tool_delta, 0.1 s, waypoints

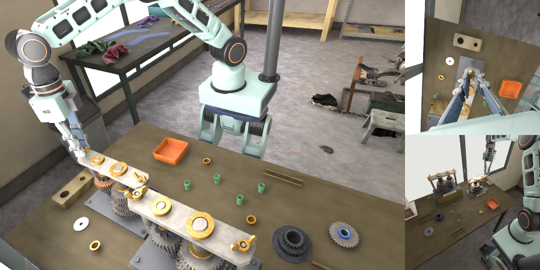R -373 442 506, 0 100 0, 0 0 100, 17. Base. Camera 649, -5 64 77, 100 7 0

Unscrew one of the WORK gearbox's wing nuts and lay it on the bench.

R500500500500500501483 B500500500
